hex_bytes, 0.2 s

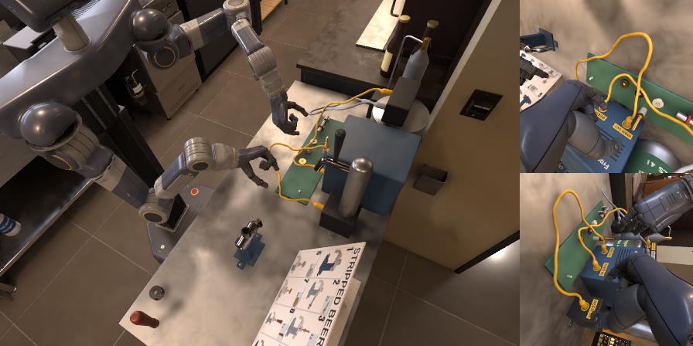R -37 732 484, 60 72 -35, 50 0 87, 33, tips 15 13 124, 16 80 125, 6 43 74, -10 40 66, -21 39 60. L 67 725 681, 80 60 0, 45 -60 66, 33, tips 14 -14 124, 15 -80 125, 6 -44 74, -10 -40 66, -21 -39 59. Base. Camera 893, -8 83 56, 100 9 0

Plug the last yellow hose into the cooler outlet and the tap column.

done
